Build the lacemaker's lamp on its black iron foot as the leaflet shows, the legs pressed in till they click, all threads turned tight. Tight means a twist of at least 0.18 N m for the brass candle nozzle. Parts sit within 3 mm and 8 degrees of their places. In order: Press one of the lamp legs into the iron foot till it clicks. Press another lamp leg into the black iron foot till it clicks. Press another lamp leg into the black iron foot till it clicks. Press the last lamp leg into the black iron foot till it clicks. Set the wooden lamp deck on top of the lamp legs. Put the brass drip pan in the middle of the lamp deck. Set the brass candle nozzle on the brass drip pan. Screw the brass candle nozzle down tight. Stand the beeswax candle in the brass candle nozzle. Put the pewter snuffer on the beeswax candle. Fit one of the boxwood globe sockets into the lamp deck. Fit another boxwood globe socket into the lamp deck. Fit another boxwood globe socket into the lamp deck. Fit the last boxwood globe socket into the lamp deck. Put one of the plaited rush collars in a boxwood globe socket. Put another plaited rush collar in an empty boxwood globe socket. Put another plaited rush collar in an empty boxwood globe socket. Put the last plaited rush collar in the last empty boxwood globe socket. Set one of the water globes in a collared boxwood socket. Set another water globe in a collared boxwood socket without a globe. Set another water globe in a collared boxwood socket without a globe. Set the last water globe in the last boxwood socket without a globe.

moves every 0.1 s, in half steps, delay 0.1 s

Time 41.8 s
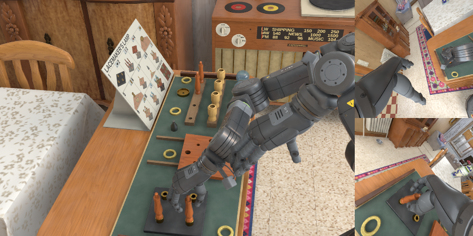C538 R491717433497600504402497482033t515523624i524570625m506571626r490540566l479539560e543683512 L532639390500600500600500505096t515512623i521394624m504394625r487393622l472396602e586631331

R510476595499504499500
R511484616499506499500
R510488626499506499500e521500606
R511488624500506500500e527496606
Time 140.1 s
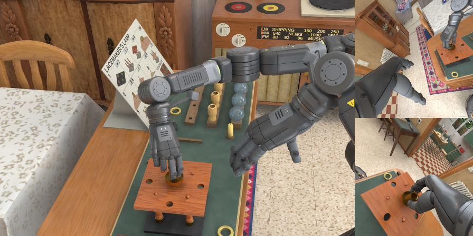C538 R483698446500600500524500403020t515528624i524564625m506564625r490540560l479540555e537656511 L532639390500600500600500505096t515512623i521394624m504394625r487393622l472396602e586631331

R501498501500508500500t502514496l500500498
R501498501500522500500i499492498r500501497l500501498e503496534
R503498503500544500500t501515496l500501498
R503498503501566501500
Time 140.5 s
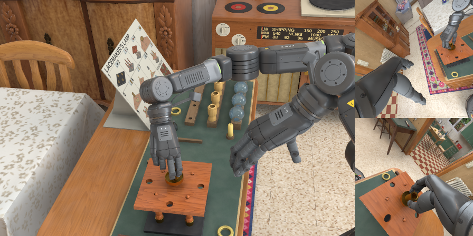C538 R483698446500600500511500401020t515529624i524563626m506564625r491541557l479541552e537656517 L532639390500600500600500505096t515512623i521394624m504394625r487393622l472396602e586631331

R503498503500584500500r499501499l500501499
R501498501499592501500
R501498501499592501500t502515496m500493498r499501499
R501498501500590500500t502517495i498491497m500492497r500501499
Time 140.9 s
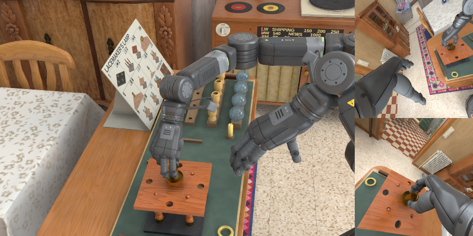C538 R483698446499600501454500411020t514529624i524563626m506564625r490542556l478542551e539653530 L532639390500600500600500505096t515512623i521394624m504394625r487393622l472396602e586631331

R503498503499590499500
R503498503499592499500
R503498503500598500500t503517495r500501500
R501498501500606500500
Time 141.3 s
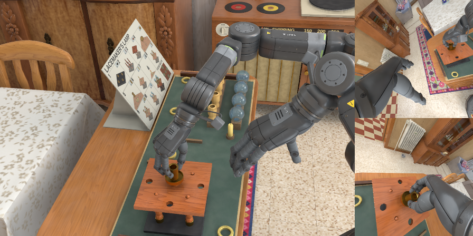C538 R483698446500600501411501454020t514529624i524563625m506564625r490543556l478542551e539646529 L532639390500600500600500505096t515512623i521394624m504394625r487393622l472396602e586631331

R501498501500614500500
R501498501500616500500
R501498501500616500500
R503498503501616499500e502498385
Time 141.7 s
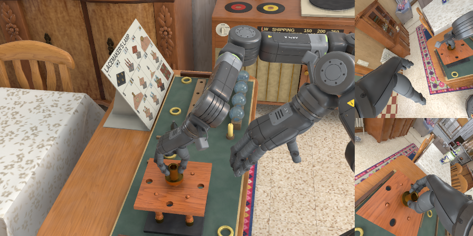C538 R483698446500600500404500528020t515529624i524563625m506564625r490543556l478542551e537645513 L532639390500600500600500505096t515512623i521394624m504394625r487393622l472396602e586631331

R504498501501608499500
R504498501501594499500
R504498501500574500500
R504498501500554500500
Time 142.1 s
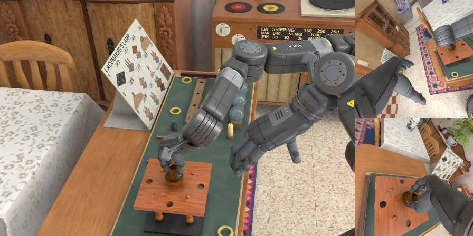C538 R483698446500600500440500580020t515529624i524563625m506564625r490543556l478542551e539646494 L532639390500600500600500505096t515512623i521394624m504394625r487393622l472396602e586631331

R504498501500528500500
hold
hold
R504498501500500500500t501512497i499493498m500495498
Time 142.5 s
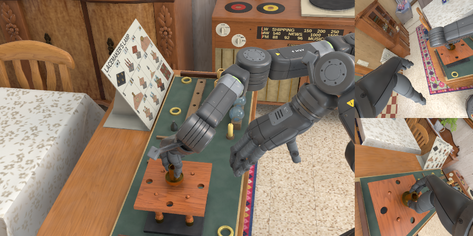C538 R483698446500600500451500587020t515529624i524563625m506564625r490543556l478542551e540647490 L532639390500600500600500505096t515512623i521394624m504394625r487393622l472396602e586630331

Rt500503499i500498499m500498499
Rt500499500i500501500m500501500
Rt500498500i500501500m500501500
R503498503t500498500i499502500m500502500
Rt500497500m500502500
Rt500496500i499505500m500504500r500499502l500499501
Ri500505500r500498503l500499504
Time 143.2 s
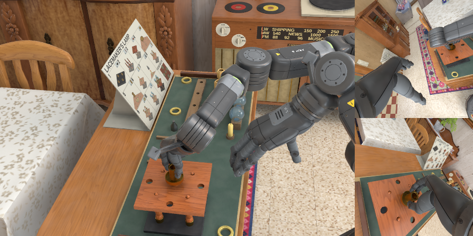C538 R483698446500600500451500587027t515526624i524567626m506568625r490543556l478542551e540647489 L532639390500600500600500505096t515512623i521394624m504394625r487393622l472396602e586631331

Rr500498507l500499503
Ri500501500r500500504l501499505
R503498503500496500500i500499500r500499503l500500503
R503498503500482500500r500500502l500500503
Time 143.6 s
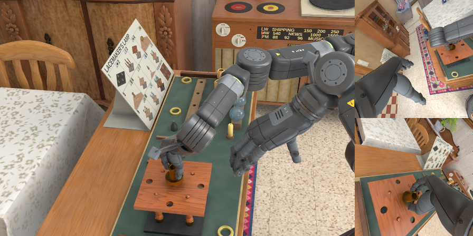C538 R483698446500600500451500587033t515523624i524571626m507570625r490541562l478540556e540647490 L532639390500600500600500505096t515512623i521394624m504394625r487393622l472396602e586631331

R501496501500462500500l500500502
R500496503500438500500r500500502e489484565
R501496504500418500500r500500502
R503498506500400500500l501500501
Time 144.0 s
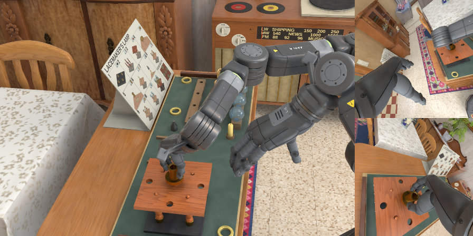C538 R483698445500600501427500568032t515523624i524570626m506570625r490541564l478540558e538645501 L532639390500600500600500505096t515512623i521394624m504394625r487393622l472396602e586631331

R503498503497390500500e496492609
R501498501497386500500r500499501
R501496501499386499500l500499501
R501498501499388499500
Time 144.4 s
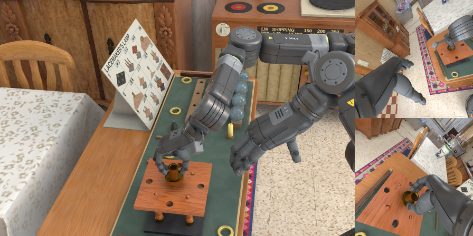C538 R483698446500600501400500502032t515523624i524570626m506570625r490540566l479540559e537645521 L532639391500600500600500505096t515512623i521394624m504394625r487393622l472396602e586631331

R501498501497390500500e508518565
R500498503497398500500e508510548
R500496503497406500500
R500498503497410500500
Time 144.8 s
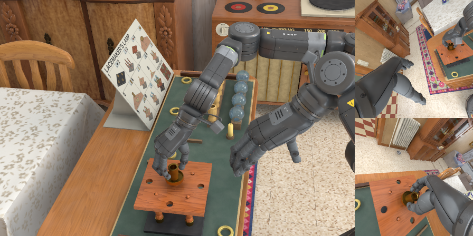C538 R483698446500600502423501436032t515523624i524570626m506570625r490540566l479539560e539648531 L532639390500600500600500505096t515512623i521394624m504394625r487393622l472396602e586631331

R500496503497412500500
R500498503499412501500
R501498501500410500500
R501500501500408500500
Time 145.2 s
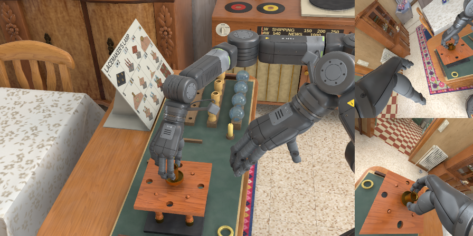C538 R483698446500600501473501404032t515523624i524570626m506570625r490540566l479539560e538655526 L532639390500600500600500505096t515512623i521394624m504394625r487393622l472396602e586631331

R503498500500422500500
R504498501499440501500
R504498501500464500500
R504498504500484500500
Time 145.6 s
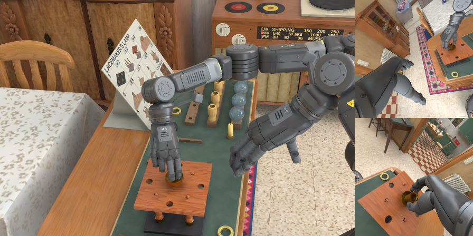C538 R483698446500600500521500402032t515523624i524570626m506571625r490540566l479539560e537656512 L532639390500600500600500505096t515512623i521394624m504394625r487393622l472396602e586631331

hold
hold
hold
R501498501
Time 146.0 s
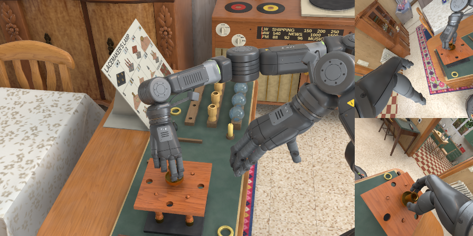C538 R483698446500600500524500403032t515523624i524570626m506571625r490540566l479539560e537656512 L532639390500600500600500505096t515512623i521394624m504394625r487393622l472396602e586631331

Rt500502500i500498500m500498500
Rt500505500i500494500m500495500
hold
Rt500504500i500494500m500495500
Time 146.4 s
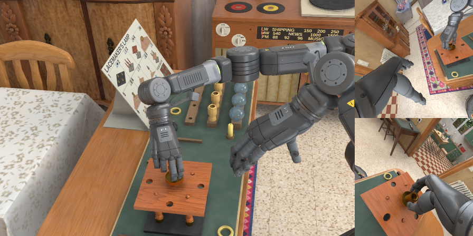C538 R483698446500600501524501403026t515526624i524567626m506567625r490540566l479539560e537656511 L532639390500600500600500505096t515512623i521394624m504394625r487393622l472396602e586631331

Rt500499500i500494500m500495500
Ri500494500m500495500
Rt500506499i499497499m500498499
Rt501514497i499496498m500497498r500500497l501500498
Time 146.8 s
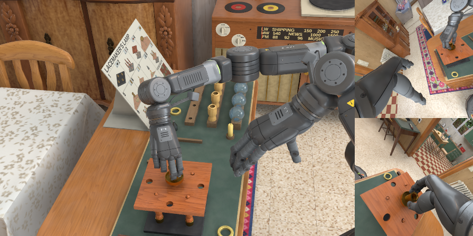C538 R483698445500600501524501403023t515525625i524562626m507563626r490540566l479539560e537656511 L532639390500600500600500505096t515512623i521394624m504394625r487393622l472396602e586631331

Rt502521494i498494497m499495497
Rt502519494i499493497m499493497r500500497l501500497
Rt501518495i498490497m499492497r500500497l501500497
Rt501516495r500500497
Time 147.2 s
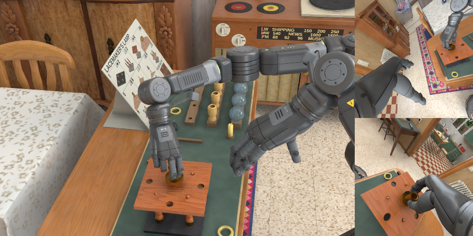C538 R483698446500600501524501403019t515529624i524563625m506564625r490540563l479539557e537656511 L532639391500600500600500505096t515512623i521394624m504394625r487393622l472396602e586631331

Rr500500497l500500498
R501498501500514500500r500500497l500500498e501496518
R501498501500532500500
R501496504500556500500t502518495i499491497r500501497l500501498
